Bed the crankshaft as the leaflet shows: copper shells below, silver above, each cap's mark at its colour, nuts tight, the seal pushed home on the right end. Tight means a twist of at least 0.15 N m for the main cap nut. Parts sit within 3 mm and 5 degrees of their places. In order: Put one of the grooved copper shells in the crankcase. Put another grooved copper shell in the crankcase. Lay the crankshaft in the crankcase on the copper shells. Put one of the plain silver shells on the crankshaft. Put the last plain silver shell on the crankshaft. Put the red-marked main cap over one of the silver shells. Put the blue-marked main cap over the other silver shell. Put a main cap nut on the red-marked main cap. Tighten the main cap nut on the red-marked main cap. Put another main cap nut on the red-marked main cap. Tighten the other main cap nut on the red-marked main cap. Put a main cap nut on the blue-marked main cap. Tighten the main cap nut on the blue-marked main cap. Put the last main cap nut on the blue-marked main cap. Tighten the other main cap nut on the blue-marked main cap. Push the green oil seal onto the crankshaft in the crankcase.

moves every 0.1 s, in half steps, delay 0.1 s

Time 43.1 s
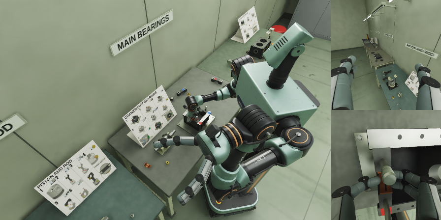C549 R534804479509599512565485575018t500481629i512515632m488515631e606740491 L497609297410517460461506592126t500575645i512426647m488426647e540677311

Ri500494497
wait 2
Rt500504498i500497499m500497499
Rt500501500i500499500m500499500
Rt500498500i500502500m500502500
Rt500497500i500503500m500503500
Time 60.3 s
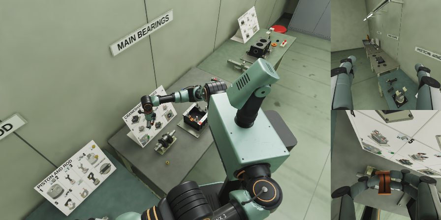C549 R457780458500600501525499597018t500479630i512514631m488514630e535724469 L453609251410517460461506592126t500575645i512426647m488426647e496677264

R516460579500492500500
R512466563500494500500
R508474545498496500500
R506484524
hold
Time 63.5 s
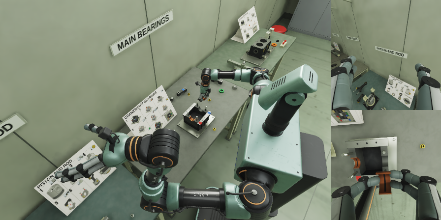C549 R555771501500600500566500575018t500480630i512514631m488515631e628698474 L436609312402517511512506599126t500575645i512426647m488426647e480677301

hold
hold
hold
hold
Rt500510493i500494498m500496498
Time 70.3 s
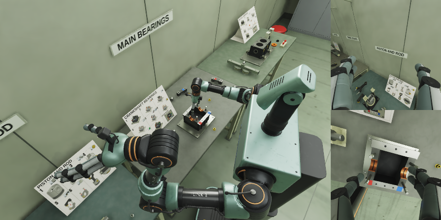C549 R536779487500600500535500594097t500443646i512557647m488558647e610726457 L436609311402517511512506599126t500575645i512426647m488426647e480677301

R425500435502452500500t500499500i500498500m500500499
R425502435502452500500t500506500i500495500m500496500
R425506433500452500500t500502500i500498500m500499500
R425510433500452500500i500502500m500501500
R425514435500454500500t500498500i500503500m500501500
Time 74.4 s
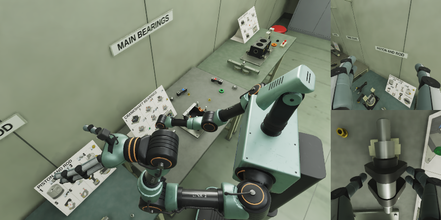C549 R479811438500600500425500566086t500449646i512552646m488551647e552727416 L436609311402517511512506599126t500575645i512426647m488426647e480676301

Rt500501500m500495500
Rt500502500m500495500
Rt500503500m500495500
Rt500503500m500495500
Rt500503500m500495500
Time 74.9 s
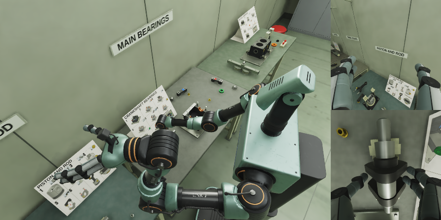C549 R479811438500600500425500566081t500451646i512554646m488545647e552727416 L436609311402517511512506599126t500575645i512426647m488426647e480676301

Rm500495500
Rt500502500m500495500
Rt500502500m500495500
Rt500497500m500495500
Rm500495500
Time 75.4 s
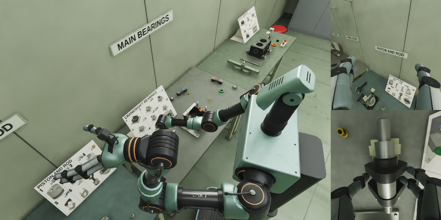C549 R479811438500600500425500566074t500454646i512554646m488537647e552727416 L436609311402517511512506599126t500575645i512426647m488426647e480676301

Rm500495500
Rm500495500
Rm500495500
Rm500495500
Rm500495500
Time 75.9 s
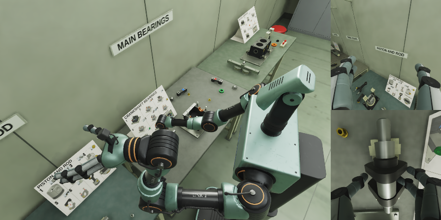C549 R479811438500600500425500566074t500451646i512554646m488530647e552727416 L436609311402517511512506599126t500575645i512426647m488426647e480676301

Rm500494500
Rm500494500
Rm500494500
Rm500494500
Rm500494500
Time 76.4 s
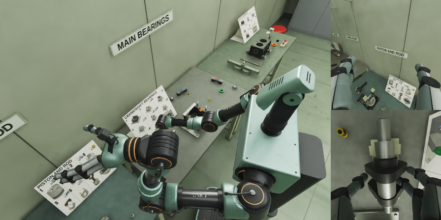C549 R479811438500600500425500566070t500451646i512554646m488522647e552727416 L436609311402517511512506599126t500575645i512426647m488426647e480676301

Rm500494500
Rm500494500
Rm500494500
Rm500494500
Rt500502500i500499500m500499499
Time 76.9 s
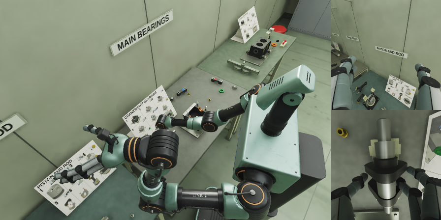C549 R479811438500600500425500566066t500451646i512554646m488514647e552727416 L436609311402517511512506599126t500575645i512426647m488426647e480676301

Rt500510500i500493501m500494498
Rt500521498i500484500m500487494
Rt500529494i500476499m500480490
Rt500525494i500476499m500480490
Rt500523493i500470496m500475489
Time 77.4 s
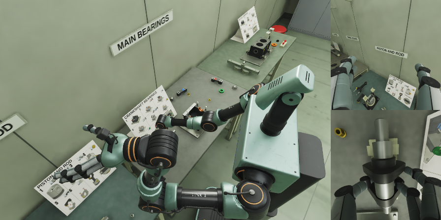C549 R478811439499600500425499566034t500476642i512546647m488507645e552727416 L435609311402517511512506599126t500575645i512426647m488426647e480676301

Ri500469495m500473489
hold
Rm500474487
Rt500515494m500475486
Ri500473495
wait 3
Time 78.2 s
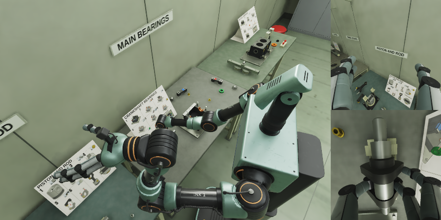C549 R477811439498600500425498566026t500480642i512542646m488503647e552728416 L435609312402517511512506599126t500575645i512426647m488426647e480676301

hold
Rm500475485
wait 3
R513486491
R511478491
R511460491m500476486
R511438491
R514402497502500502500
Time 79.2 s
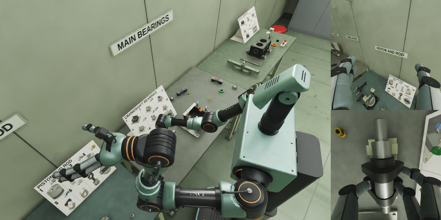C549 R478810439499600500425500566029t500478643i512542646m488507649e554729416 L434609312402517511512506599126t500575645i512426647m488426647e480676301

R521372506507500505500
R539368524509500507500t500521491m500467481
R555384545509500509500
R569416554t500525490i500490498m500473484
R570438562t500514495i500491499m500492494
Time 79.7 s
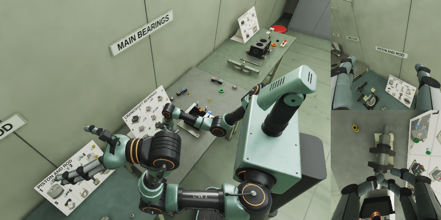C549 R489784445492600505425491565000t500488639i512516642m488491641e565736414 L437608310402516511512505599126t500575645i512426647m488426647e480676301

R564446562t500491506i500506505m500513505
R542466540t500493507i500505506m500511505
Ri500503504
R508494497t500501502i500497501
Rt500505500i500495500
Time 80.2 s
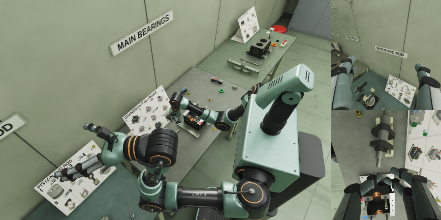C549 R499775455493600505425492565009t500484646i512517647m488503646e575739424 L436609312402517511512506599126t500575645i512426647m488426647e480677301

Rt500506500i500495500
Rt500505500i500495500
Rt500505500i500495500
R500500500t500495500i500503500m500511500
R497500494500502500500t500485500i500513500m500520500
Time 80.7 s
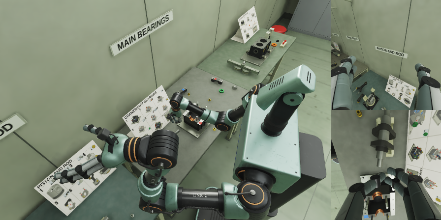C549 R500775455494600505425492565000t500491646i512510647m488504647e575739424 L436609311402517511512506599126t500575645i512426647m488426647e480677301

R493502489502504498500t500477500i500521500m500525500
R486506483502504496500t500474500i500526500m500528500
R484508481502506496500t500473500i500527500m500528500
R482510480504506496500t500474500i500526500m500527500
R482508482504506496500i500518499
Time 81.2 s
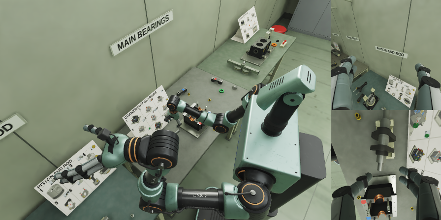C549 R496777451497600506427494568068t500456646i512542647m488542647e571738420 L436609311402517511512506599126t500575645i512426647m488426647e480677301

R482508482502506496500t500491499
R482510482502506496500
R484508481504506496500
R484508479502506496500
R482508482502506496500
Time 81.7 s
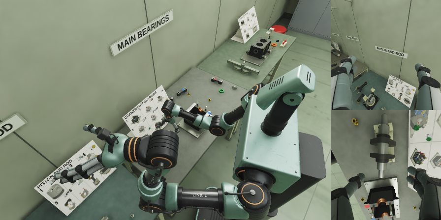C549 R491780446502600509431495572095t500444645i512556646m488555647e564736414 L436609311402517511512506599126t500575645i512426647m488426647e480677301

R482508482502506496500
R482508482504506496500
R482508482502506496500
R484510481502506496500
R482508482502506496500
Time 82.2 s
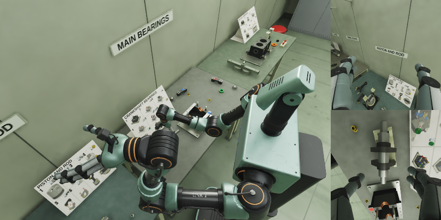C549 R486783441507599510435497576095t500443645i512556646m488555647e558732411 L436609311402517511512506599126t500575645i512426647m488426647e480676301

R482508482502506496500
R484508483502506496500
R484508483502506496500
R487506485502506496500
R491504489
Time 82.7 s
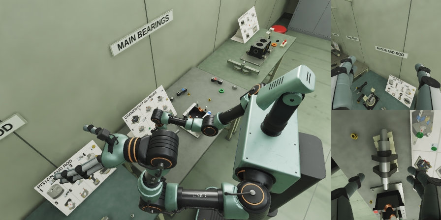C549 R480786437513599511440499580095t500443645i512556646m488555647e551727409 L436609311402517511512506599126t500575645i512426647m488426647e480676301

R495502490500502498500
R498500496500502500500
hold
hold
R508518501
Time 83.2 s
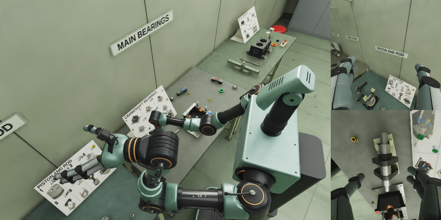C549 R479787435514598511441499581095t500443645i512556646m488555647e548725409 L436609311402517511512506599126t500575645i512426647m488426647e480676301

R511538505500500498500
R511548505
R511546505
R511540505
R509534505
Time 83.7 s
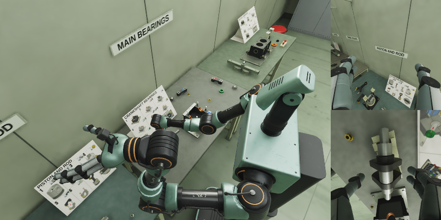C549 R481798436515598511441500581095t500443645i512556646m488555647e548725411 L436609311402517511512506599126t500575645i512426647m488426647e480676301

R509530505
R508528503
R506522501
R504514502
R504506502
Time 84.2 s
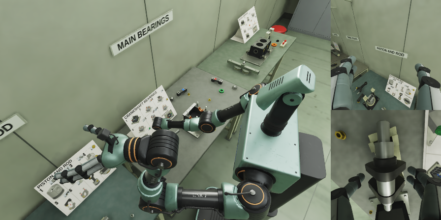C549 R482806437515598511441500581095t500443645i512556646m488555647e547724413 L436609311402517511512506599126t500575645i512426647m488426647e480676301

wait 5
R504496500
hold
hold
hold
Rt500508500i500494500m500496499
hold
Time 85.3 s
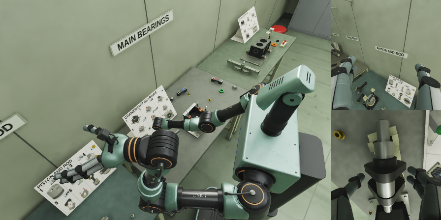C549 R482806437515598511441500581094t500444645i512555646m488555647e547724413 L436609311402517511512506599126t500575645i512426647m488426647e480676301

Rt500505500i500494500m500496500
Ri500494500m500495500
Ri500499500m500494500
Rt500501500m500495500
Rt500503500m500495500
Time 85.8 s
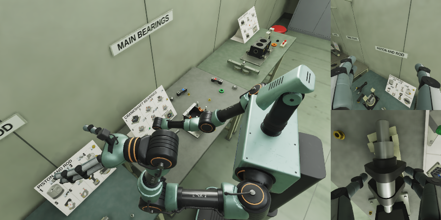C549 R482806437515598511441500581081t500450645i512550646m488547646e547724413 L436609311402517511512506599126t500575645i512426647m488426647e480676301

Rt500504500m500495500
Rm500495500
Rt500503500m500495500
Rm500495500
Rt500503500m500495500
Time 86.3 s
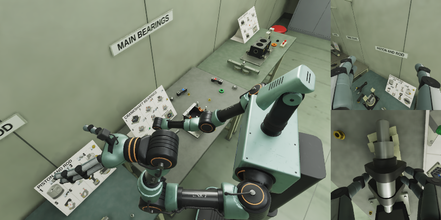C549 R482806437515598511441500581074t500454645i512550646m488540646e547724413 L436609311402517511512506599126t500575645i512426647m488426647e480676301

Rt500505500m500495500
Rm500495500
Rt500505500m500495500
Rt500505500m500495500
Rt500505500m500495500
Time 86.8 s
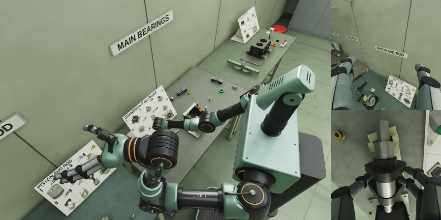C549 R482806437515598511441500581064t500460645i512550646m488533647e547724413 L436609311402517511512506599126t500575645i512426647m488426647e480676301

Rt500505500m500495500
Rt500505500m500495500
Rt500505500m500495500
Rt500505500m500495500
Rt500505500m500495500
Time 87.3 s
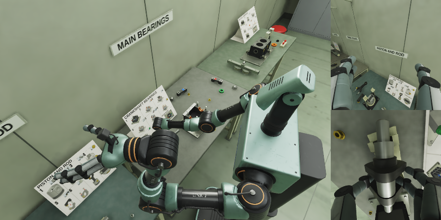C549 R482806437515598511441500581053t500467645i512550646m488526647e547724413 L436609311402517511512506599126t500575645i512426647m488426647e480676301

Rt500505500m500495500
Rt500505500m500495500
Rt500505500m500495500
Rt500505500m500495500
Rt500505500m500495500
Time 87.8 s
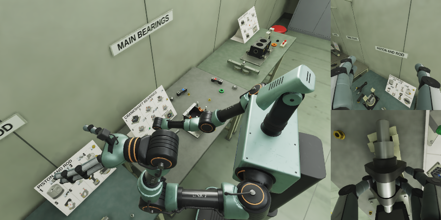C549 R482806437515598511441500581042t500475646i512550646m488519647e547724413 L436609311402517511512506599126t500575645i512426647m488426647e480676301

Rt500505500m500495500
Rt500505500m500495500
Rt500505500m500500499
Rt500501499i500498500m500498499
Rt500511495i500489500m500490496
Rt500521490i500479499m500481492
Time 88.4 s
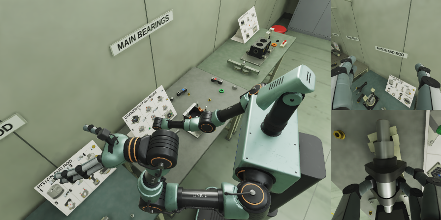C549 R482806437515598511441500581035t500481645i512550646m488515647e547724413 L436609311402517511512506599126t500575645i512426647m488426647e480676301

Rt500527486i500473498m500476489
Rm500478490
Ri500473498
Rt500521489i500474497m500477489
Rt500520490
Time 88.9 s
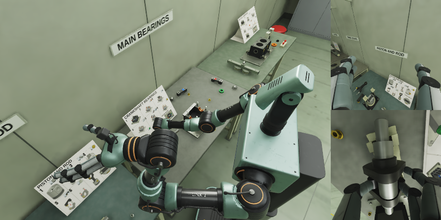C549 R482807438514598511441500581025t500487642i512546646m488512646e548724413 L435609312402517511512506599126t500575645i512426647m488426647e480676301

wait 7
Rt500519491
hold
hold
R506484495
R506480495
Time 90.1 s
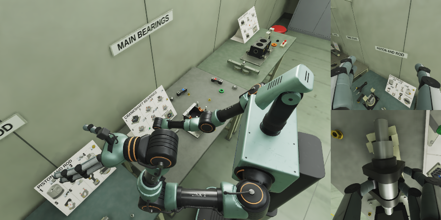C549 R482807438514598511441500581024t500488643i512546646m488512646e548724413 L436609311402517511512506599126t500575645i512426647m488426647e480676301

R506474495
R504466496t500521488i500477497m500478489
R504458496498498502500
R504450496497496506500
R502442498493492511500
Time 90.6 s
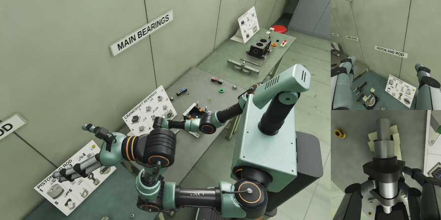C549 R483806438514599509440501580025t500488643i512545646m488514647e550727412 L434609312402517511512506599126t500575645i512426647m488426647e480676301

R498442500491490513500
R498426500491490513500
R496432500491492511500
R496446500493494511500
R502464500497494506500
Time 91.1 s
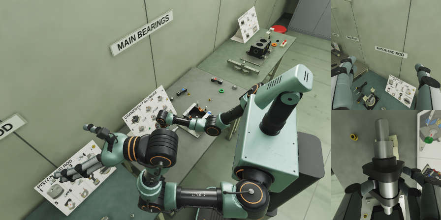C549 R482796437503600501434501575024t500488643i512544646m488514648e557732412 L435609312402517511512506599126t500575645i512426647m488426647e480676301

hold
hold
hold
hold
R504466502
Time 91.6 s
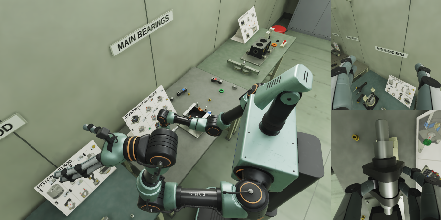C549 R482795438501600499432501573024t500488643i512543646m488514648e559733412 L435609312402517511512506599126t500575645i512426647m488426647e480676301

R511458507
R519448514500500502500
R528442517500498502500
R535436525502498504500
R541432532501498506500
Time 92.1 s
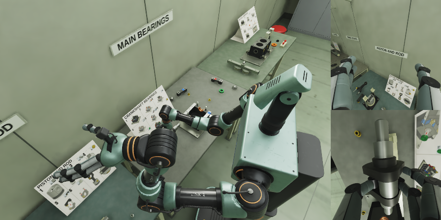C549 R486789441500600499431501573024t500488643i512543646m488514648e562735414 L435609312402517511512506599126t500575645i512426647m488426647e480676301

R550426539501498506500
R554422541501498508500
R559422545501496508500
R559428547503496506500
R563432548502498504500
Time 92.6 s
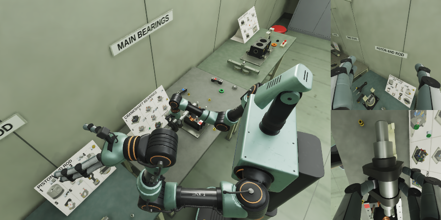C549 R500776452493600498430497571024t500487643i512543646m488514648e575739423 L435609312402517511512506599126t500575645i512426647m488426647e480676301

R565438550502498502500
R567448550502496502500
R569454552
R569462552502496500500
R569466552502496498500
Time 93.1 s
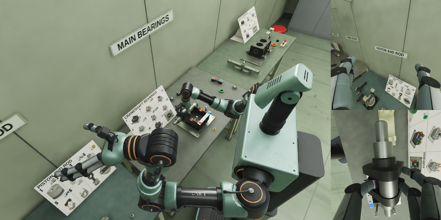C549 R517768467491600498428495569023t500487643i512542646m488514647e593736443 L436609312402517511512506599126t500575645i512426647m488426647e480676301

R569470552503498494500
R569474552505498491500
R563474544503496492500
R556474539503498492500
R545476532503498494500
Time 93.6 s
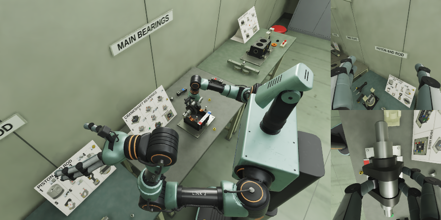C549 R534767482496600499426498567023t500487643i512542646m488514648e612723460 L436609313402517511512506599126t500575645i512426647m488426647e480676301

R541482526503498494500
R530484515
R521484508
R512480501502500498500
hold
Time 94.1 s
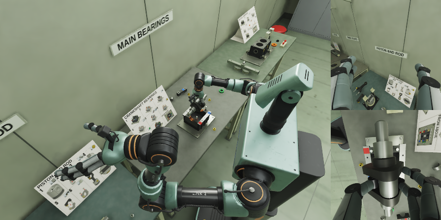C549 R542769489499600499425500566023t500487643i512542646m488514648e620715466 L436609313402517511512506599126t500575645i512426647m488426647e480676300

hold
R503474494
R503476494504500500500
R506484495507500505500
R507494493509500513500
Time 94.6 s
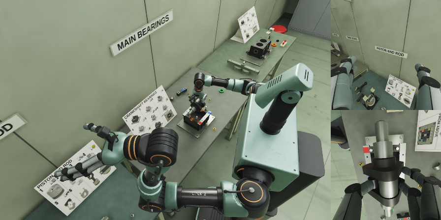C549 R542769489499600500425499566023t500487643i512542646m488514648e620714466 L436609312402517511512506599126t500575645i512426647m488426647e480676300

R511506493514500521500
R511514489514500525500
R509520489514500525500
R505522489512500521500
R503528492507500511500
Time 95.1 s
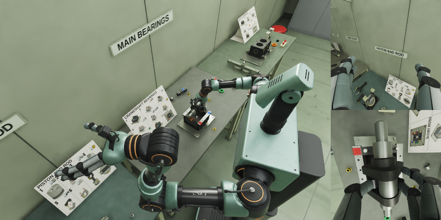C549 R543779489479597511428477565023t500486644i512541646m488513647e632705468 L436609313402517511512506599126t500575645i512426647m488426647e480676300

R501532492
R503524494
R503508494
R503490494
hold
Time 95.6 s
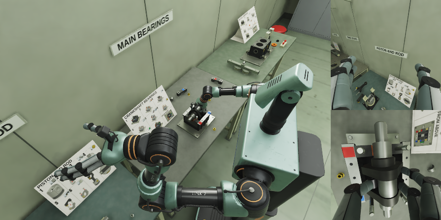C549 R543791489476596512428474565023t500486644i512540646m488512647e633716460 L435609313402517511512506599126t500575645i512426647m488426647e480677300

R503474492
hold
hold
R501480494502500502500
R501484494502498504500
